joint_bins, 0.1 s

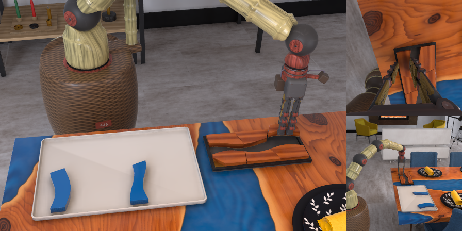R joints -35 45 14 52 0 69 146, 668 446 842, 0 0 -100, 93 -36 0, 35. Torso joints 60. Base. Camera 1505 -245 1678, -73 30 -62, 37 93 1

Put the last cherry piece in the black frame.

128 128 128 128 128 127 128 45 128 128 128 128
